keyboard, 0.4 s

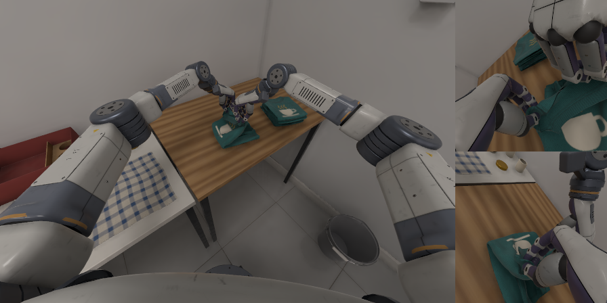R 61 383 522, -3 100 2, -89 -3 46, 0, tips 16 42 123, 21 58 125, 4 57 125, -13 52 121, -27 54 109. L 1 407 634, 7 100 5, -84 9 -53, 3, tips 16 -40 123, 22 -58 126, 3 -58 125, -12 -52 122, -28 -54 109. Base. Head 4 48. Camera 516, 0 74 67, 100 0 0

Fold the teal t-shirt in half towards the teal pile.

R> d26 f48 w8 x1 L> d20 f37 w7 i2 q3 l1 x3
